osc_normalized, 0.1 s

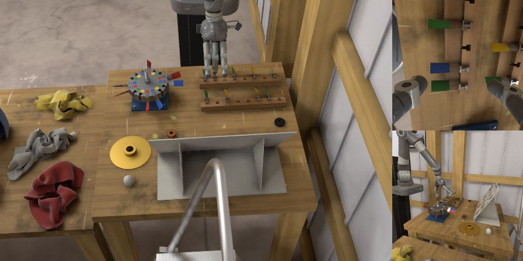R 457 99 99, 23 2 -97, 97 11 23, 83, tips 0 -54 176, 30 125 157, 0 52 178, -30 124 157. Base. Camera 1717 162 1217, -63 -7 -77, -8 100 -3

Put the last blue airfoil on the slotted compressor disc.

[-0.001, 0.004, -0.084, 0.000, 0.000, 0.000, -0.10, 0.000, 0.000, 0.000, 0.000, 0.000, 0.000, 0.000, 0.000, 0.000, 0.000, 0.000, 0.000, 0.000, 0.000, 0.000]
